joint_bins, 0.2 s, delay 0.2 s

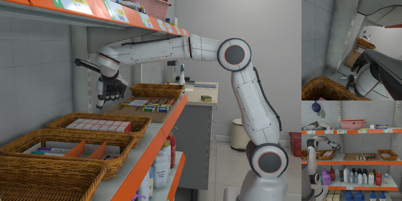R joints -3 15 84 -76 86 82, 700 -142 90, 28 -17 -94, 5 -98 20, 3, tips 24 49 154, 25 85 157, 9 62 105, -14 57 94, -30 55 85. Torso joints 404. Base. Camera 227 1009 357, 22 -96 -19, -97 -23 1

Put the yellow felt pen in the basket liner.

146 131 127 136 111 124 6 128 128 128 128 128 128 128 128 128 128 128 128 128 128 128 128 128 128 128
